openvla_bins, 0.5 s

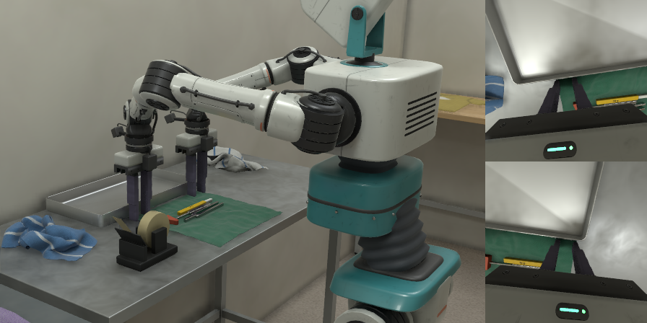R -128 79 1899, -3 96 28, 55 -22 80, 32. L -257 130 1713, -3 96 28, 56 -21 80, 32. Base. Camera 1446, 3 -96 -28

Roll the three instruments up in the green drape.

128 130 128 128 128 128 63 128 130 128 128 128 128 63 128 128 128
